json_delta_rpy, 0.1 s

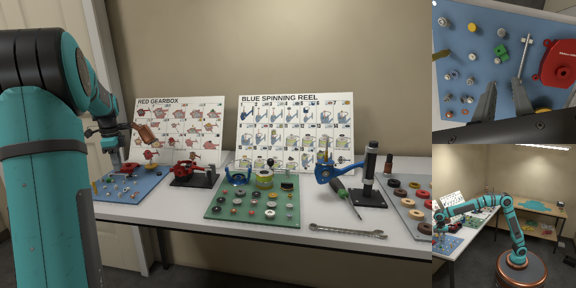R 702 427 60, 0 -1 -100, 91 42 -1, 24. Base. Camera -18 -216 430, 89 31 -33, 31 -95 -7

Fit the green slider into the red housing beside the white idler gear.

{"arm": {"position": {"x": -1.6, "y": 5.4, "z": -6.0}, "rotation": {"roll": 0.2, "pitch": 0.4, "yaw": 3.0}}}
